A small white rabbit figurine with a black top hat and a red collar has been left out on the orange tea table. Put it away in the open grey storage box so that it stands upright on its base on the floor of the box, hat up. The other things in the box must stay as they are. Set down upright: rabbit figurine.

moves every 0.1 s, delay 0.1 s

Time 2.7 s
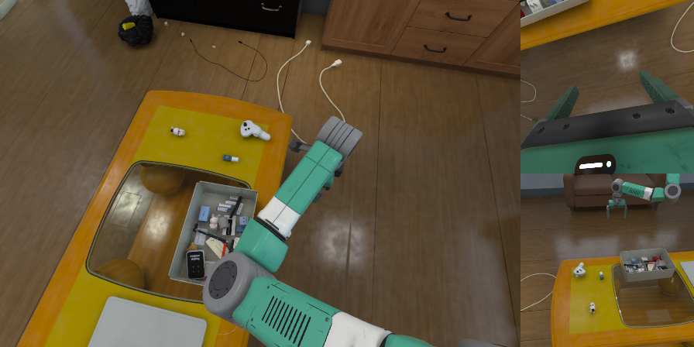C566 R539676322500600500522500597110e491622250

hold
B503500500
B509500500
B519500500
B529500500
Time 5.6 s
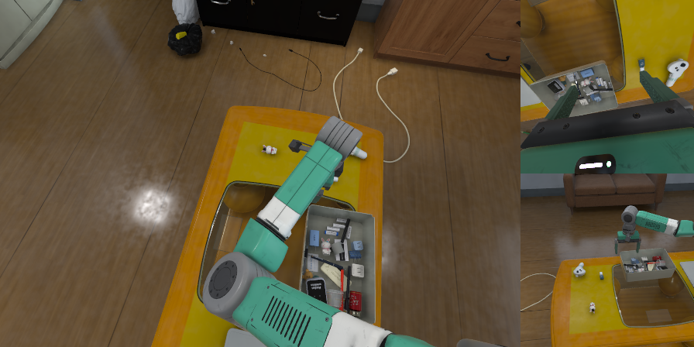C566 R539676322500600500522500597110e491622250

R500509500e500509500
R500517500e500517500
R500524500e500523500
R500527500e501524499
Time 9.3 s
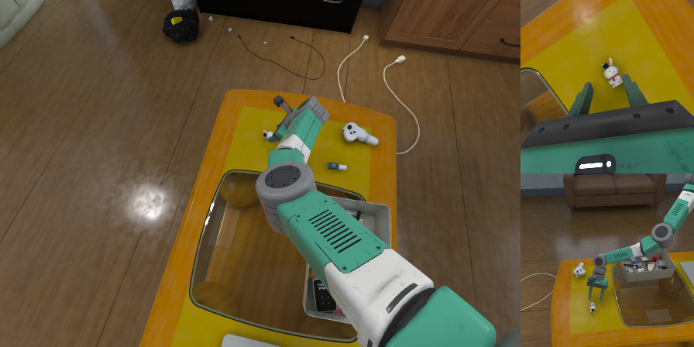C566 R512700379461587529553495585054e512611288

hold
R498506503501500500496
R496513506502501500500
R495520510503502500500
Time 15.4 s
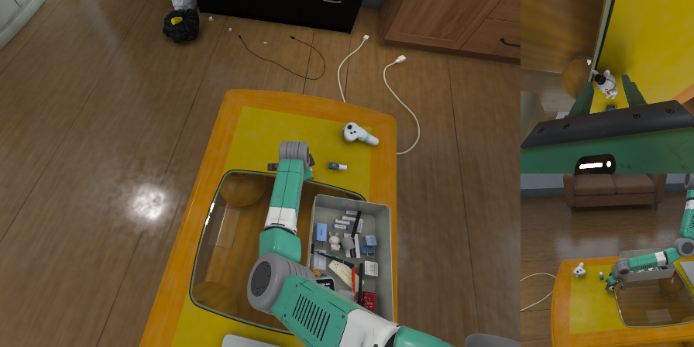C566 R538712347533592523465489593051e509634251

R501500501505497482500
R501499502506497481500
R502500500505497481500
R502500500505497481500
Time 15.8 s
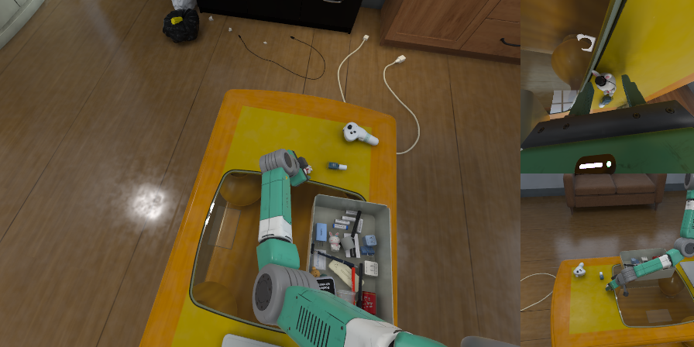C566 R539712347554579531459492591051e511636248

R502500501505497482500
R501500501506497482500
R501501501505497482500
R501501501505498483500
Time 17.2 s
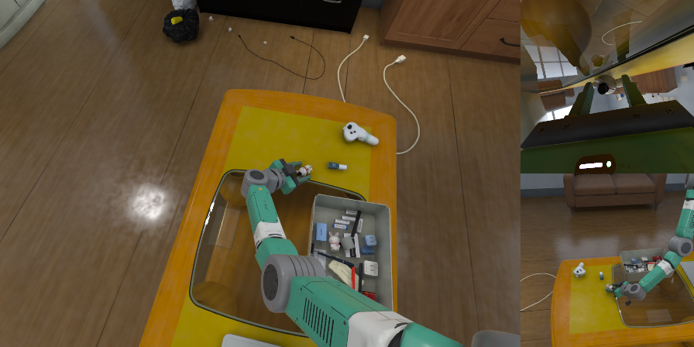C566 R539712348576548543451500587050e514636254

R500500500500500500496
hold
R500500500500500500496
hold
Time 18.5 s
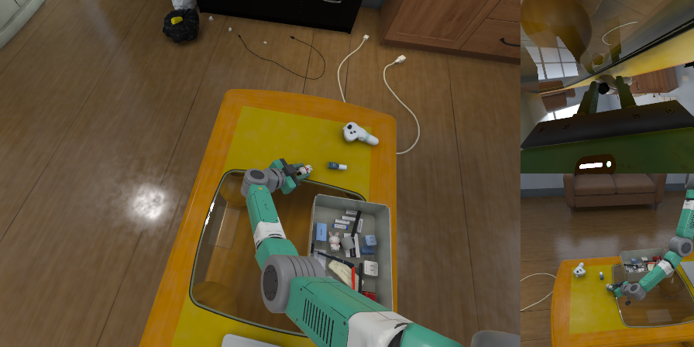C566 R539711348576550541454497589032e514636253

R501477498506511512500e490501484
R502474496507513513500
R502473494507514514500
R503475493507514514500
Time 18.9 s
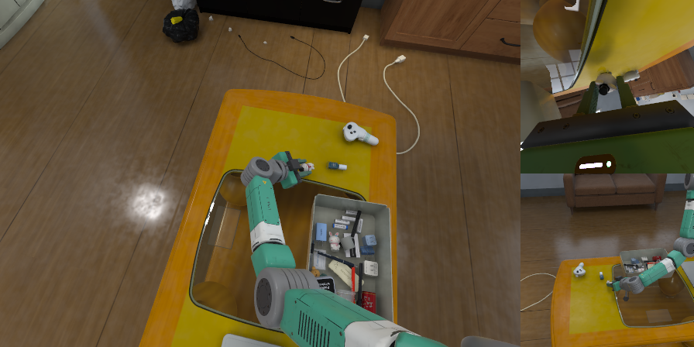C566 R540701346572560534470483594033e510636246

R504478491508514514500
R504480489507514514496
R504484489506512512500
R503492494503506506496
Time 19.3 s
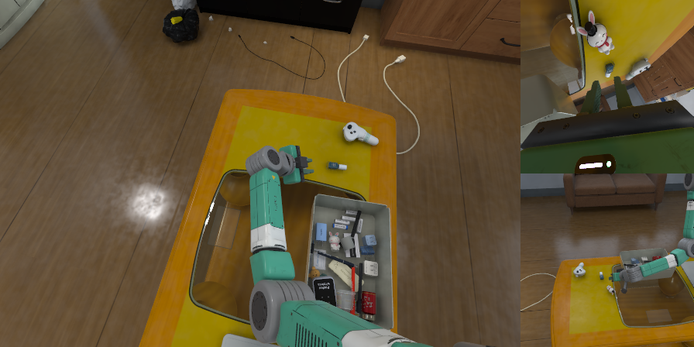C566 R541693342565570528492470595025e508636241

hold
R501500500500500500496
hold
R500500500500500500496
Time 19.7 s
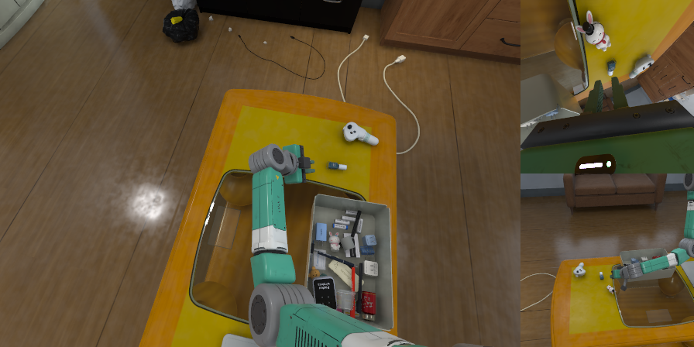C566 R541693342565571527494469595017e509637241

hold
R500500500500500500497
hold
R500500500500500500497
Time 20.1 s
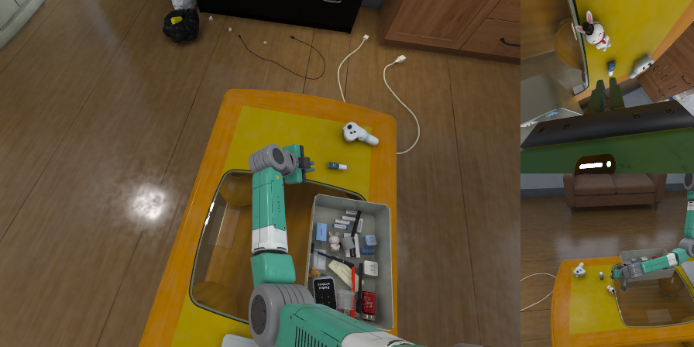C566 R541693342565571527494469595010e509637241

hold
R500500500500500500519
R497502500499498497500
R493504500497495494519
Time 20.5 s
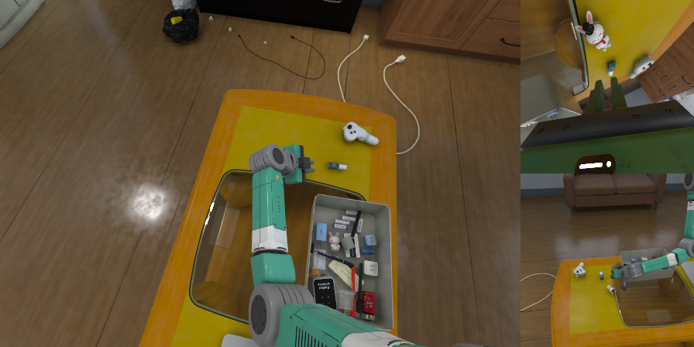C566 R541693342565570528493469595023e509637241

R487507500495491490500
R484509501493489488512
R482511501492488486500
R481511501492487485511
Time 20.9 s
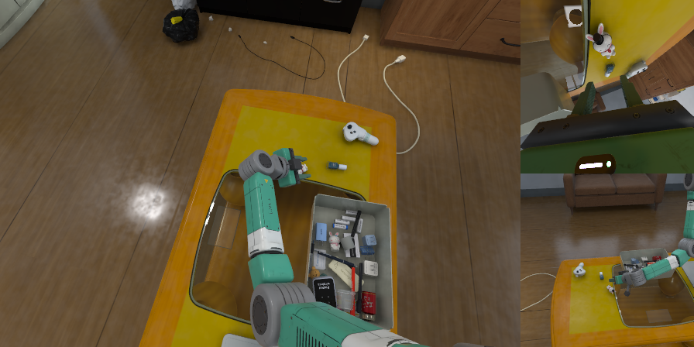C566 R536696342572562531476480595046e509637242

R481510501493487485500
R482510500493487486506
R485509501494489488500
R488507501495492491500
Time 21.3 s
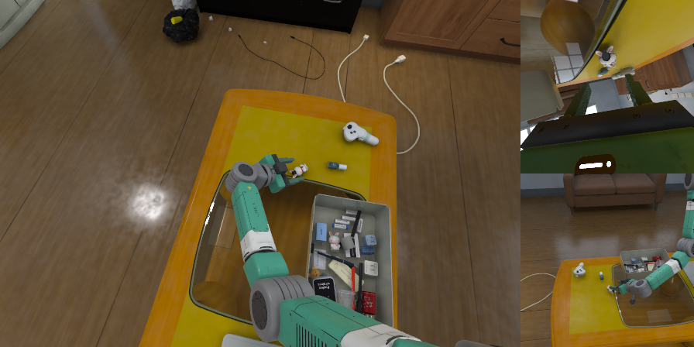C566 R528700342577551539458496590063e509636244

R493504501497496495500
hold
R500500500500499500500
hold
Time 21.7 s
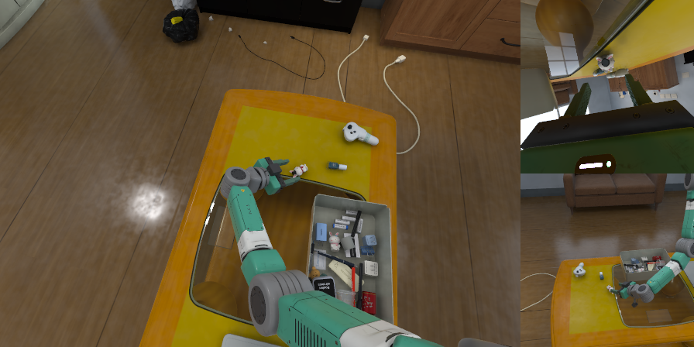C566 R527701343578548540454500589063e508635246

hold
hold
R503506503500501500496
R507512506
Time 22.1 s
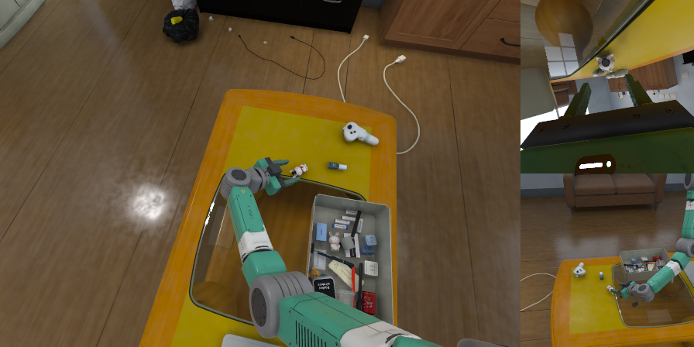C566 R527702343578549540454500589059e509635246

R511518509500501500496
R513520510500501500500
R513519509500501500496
R512515508
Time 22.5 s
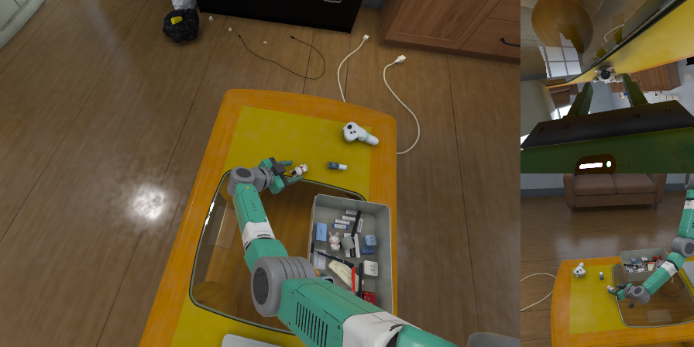C566 R532709346578548539456500590051e510633255

R509511505
R506508503
R503504501
hold
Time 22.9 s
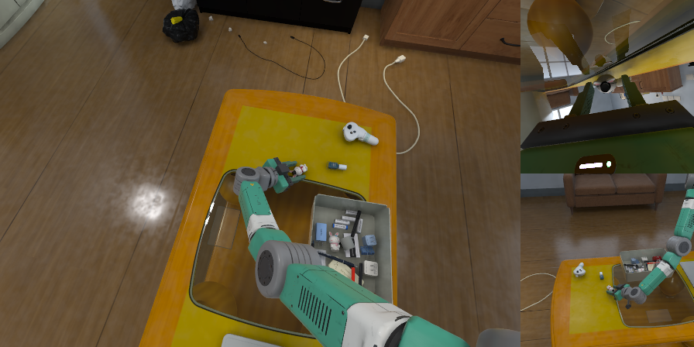C566 R535712348578548539456500590051e512632260

hold
R500501500500500500496
hold
R500500500500500500496
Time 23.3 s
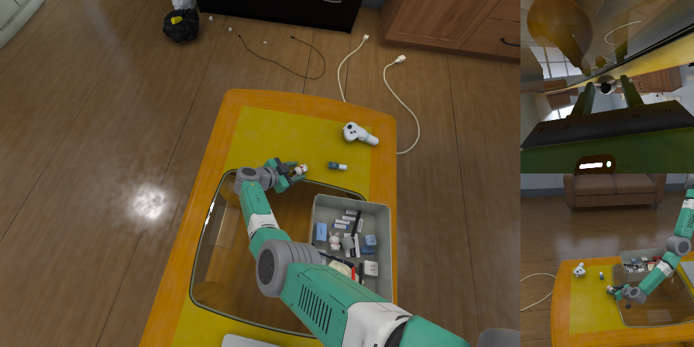C566 R535713348578548539456500590047e512632260

hold
R500500499500500500496
hold
R500500501500500500496
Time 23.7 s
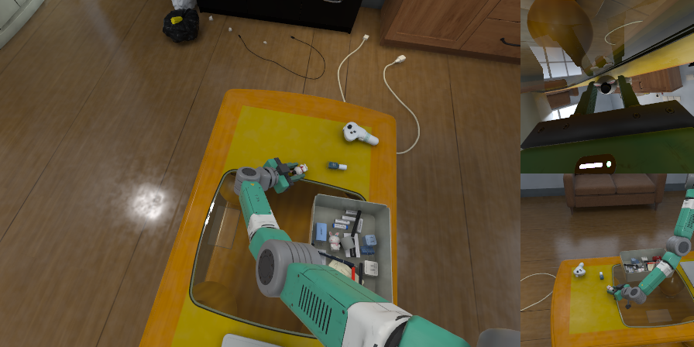C566 R535712348578548539456500590039e512632260

hold
R500500500500500500496
hold
R500499500500500501500
R500493500502503504500
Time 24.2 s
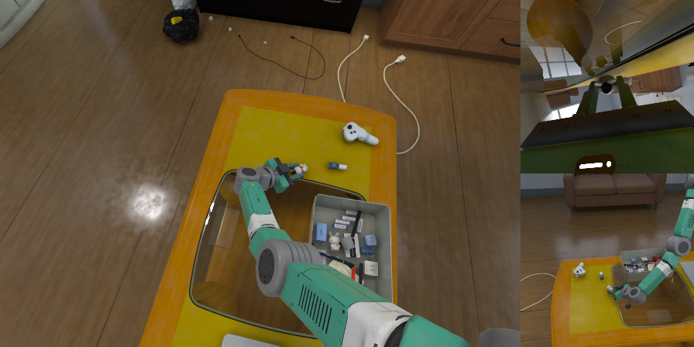C566 R535712348578548539456500590034e512632260

R500486499504506507496
R500479498506509510500e490504479
R501475498507511513500e489503478
R502474496507512514500e490502479
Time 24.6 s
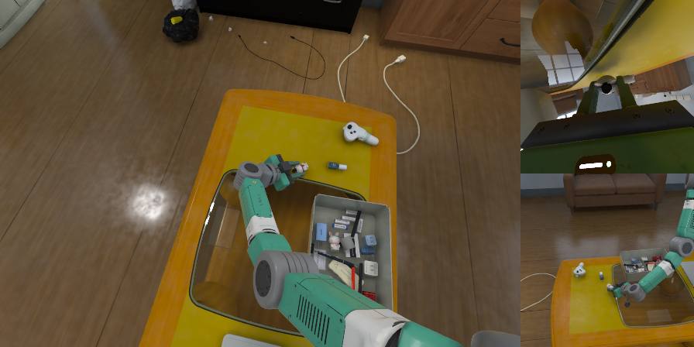C566 R535707348576555535464490593033e509634252

R503474494508513515500
R504477492508513515500
R505479490508512514500
R506480489508512514500
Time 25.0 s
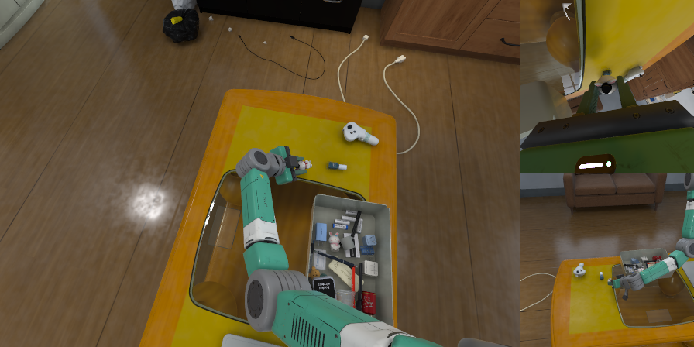C566 R536697345569567529484474595033e506635244

R507481487508513514500
R507483486507513515500e494499485
R507485485507513515500e493499485
R507487484508512515500e494499484
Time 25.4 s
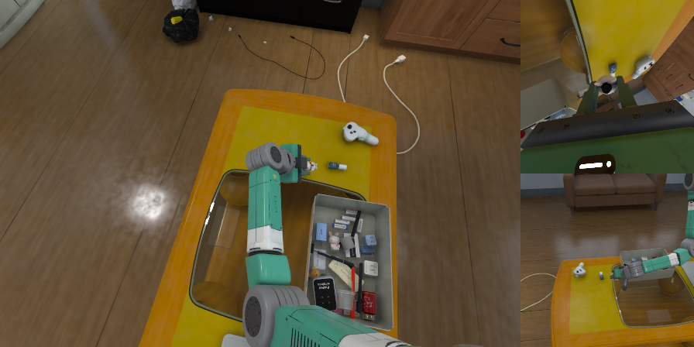C566 R539690340559577526507463593033e505635238

R508489482508513514500
R509490481508513515500
R509491481507513515500
R510493481507512515500
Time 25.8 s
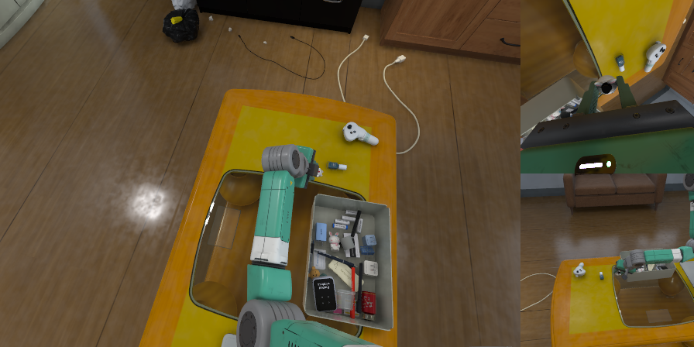C566 R542685333546585526530457585033e503635231

R510495481507512515500
R509497481508513515500
R509498481508513514500
R508499481508513514500
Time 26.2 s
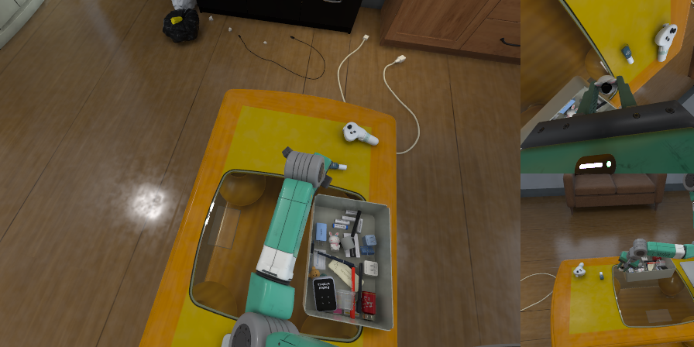C566 R545683325533590529553457573033e499633225

R509499482507512515500
R509500483507512515500
R508500484508512515500
R507501484508513515500
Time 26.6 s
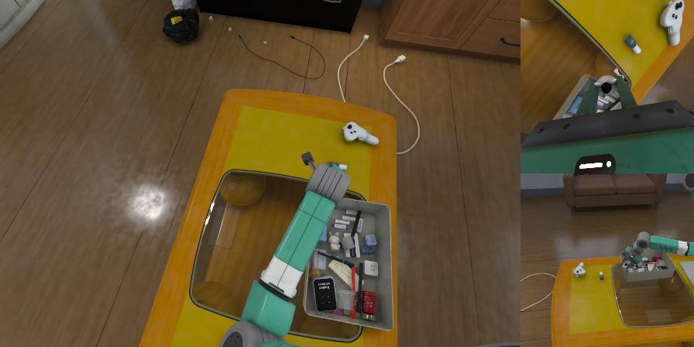C566 R549683318520592534572463558033e494630222

R507501484508513515500
R507501486507513515500
R506501488507512514500
R504502490508512515500
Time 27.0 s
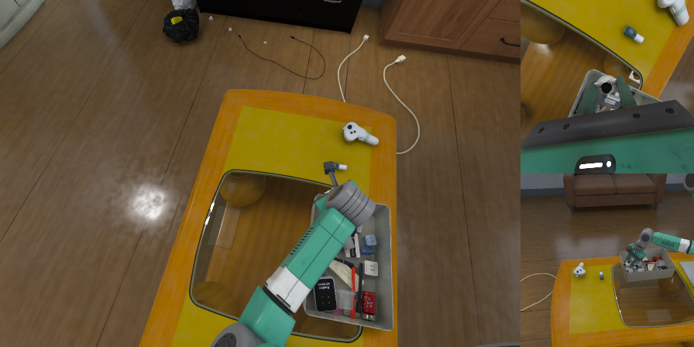C566 R551684312507591541588474541033e491627222

R504501491508512515500e491493506
R503501493508512515500
R503501495508512514500
R501501497507510512500
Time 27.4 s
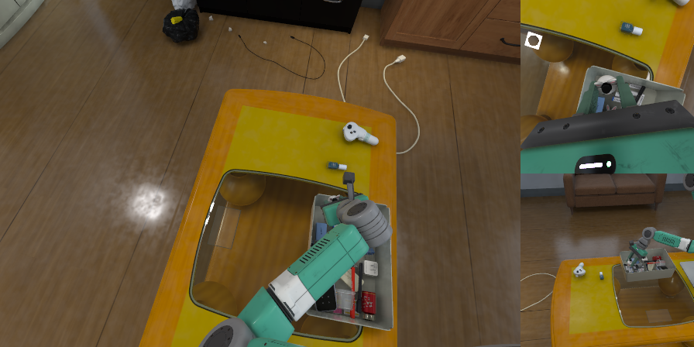C566 R553684309497586551597490523033e488624225

R501500498505508510500
R500500499503505506500
R500500500
hold
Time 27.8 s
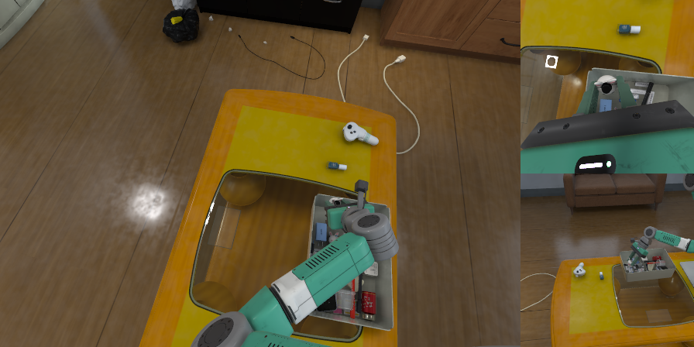C566 R553684308493582557599500513033e487623226

hold
hold
R499502499499495500500
R498506498499491500500
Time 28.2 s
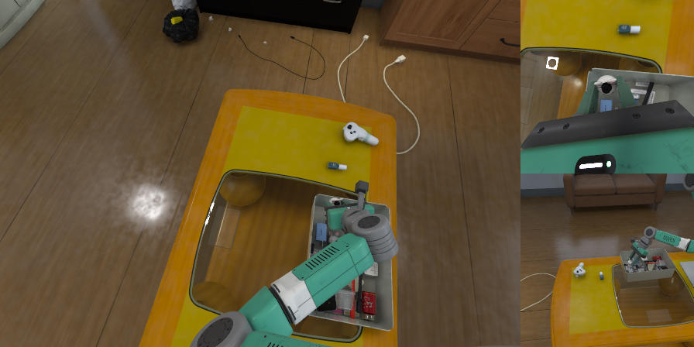C566 R553684308492582557599500515033e488624226

R499517497499490500500
R499529498499492500500
R499539498499495500500
R499544499e504504511
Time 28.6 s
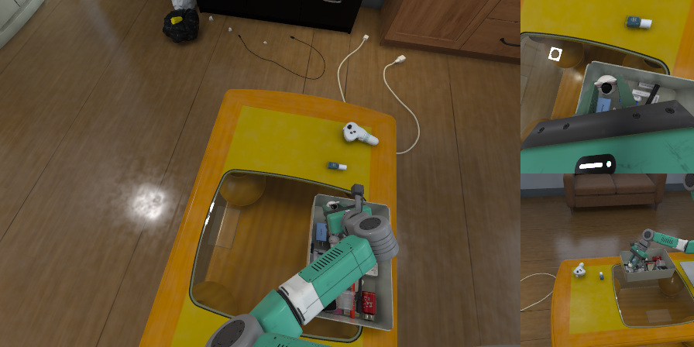C566 R552695308485583554597500526033e493629225

R500540499e498498520
R499531501e496496523
R499520501e498497516
R500512499e499498510
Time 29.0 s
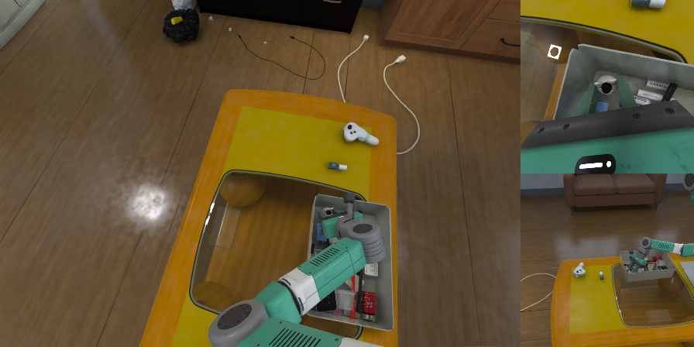C566 R552708308485583554597500526033e493628232

hold
hold
hold
R500501500500500500510
R500501500500500500509
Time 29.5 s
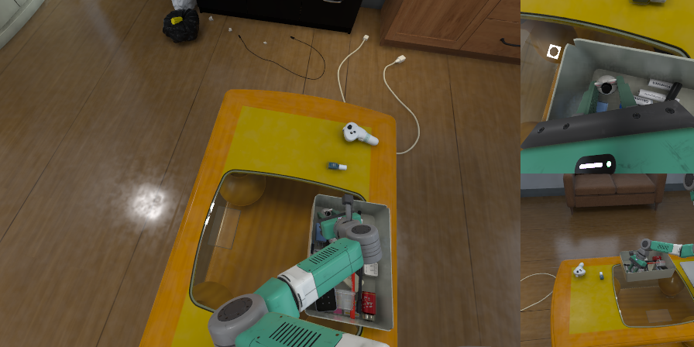C566 R552709308485583554597500526033e492628233

hold
hold
R501495499
R501488498
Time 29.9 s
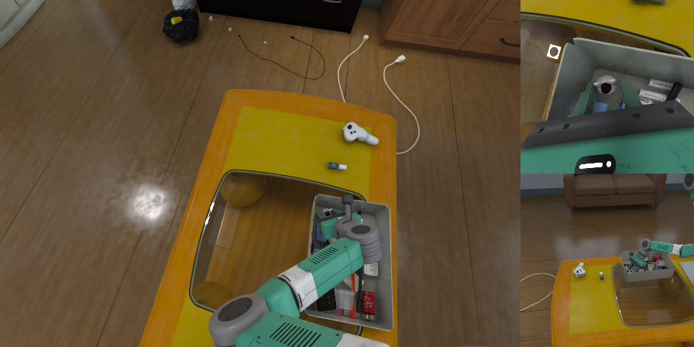C566 R552709308485583554597500526042e492628233

R501476498
R500463497
R501452495500500500508
R501447494e487489500
